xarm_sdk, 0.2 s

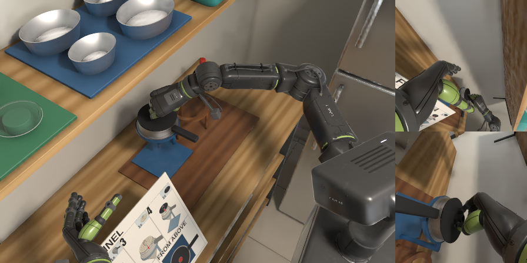R 615 -240 256, 53 -21 -82, 43 90 5, 11, tips 15 27 124, 15 61 126, 7 45 63, -10 43 56, -22 42 51. L 528 139 385, 25 -96 11, -88 -18 43, 96, tips 15 12 123, 21 -106 124, 4 -106 125, -13 -107 122, -28 -104 102. Base. Camera 171 392 1060, 28 -59 -76, -89 -46 3
right.set_servo_cartesian([614.7, -240.3, 256.4, 176.8, 34.5, 152.8])
right.set_gripper_position(96)
right.move_thumb(14.8, 27.2, 124.3)
right.move_index(15.4, 60.8, 125.7)
right.move_middle(6.7, 45.2, 62.9)
right.move_ring(-10.2, 42.8, 56.2)
right.move_little(-22.1, 41.9, 51.3)
left.set_servo_cartesian([527.6, 138.7, 384.8, 75.7, -63.4, 27.6])
left.set_gripper_position(850)
left.move_thumb(15.0, 12.0, 123.1)
left.move_index(21.1, -105.7, 124.2)
left.move_middle(4.0, -106.2, 125.3)
left.move_ring(-12.6, -106.9, 121.5)
left.move_little(-28.1, -104.4, 102.2)
base.move(0.0, 0.0, 0.0)

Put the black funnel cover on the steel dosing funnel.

right.set_servo_cartesian([615.2, -239.9, 252.5, 176.8, 34.6, 152.8])
right.set_gripper_position(0)
right.move_thumb(16.2, 44.7, 119.2)
right.move_index(18.3, 43.5, 119.7)
right.move_ring(-10.7, 42.2, 55.8)
right.move_little(-21.4, 41.1, 51.5)
left.set_servo_cartesian([527.5, 138.8, 384.9, 75.6, -63.5, 27.7])
